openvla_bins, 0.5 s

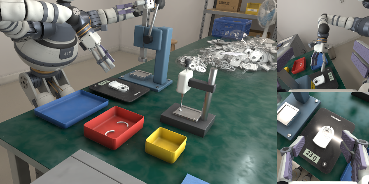R -117 -119 983, 58 74 35, 0 43 -90, 80. L -55 -384 1079, -69 32 -65, -69 -2 72, 120. Camera 424, 7 -91 -41

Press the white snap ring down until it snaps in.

120 119 124 128 131 121 170 128 128 128 128 128 128 255
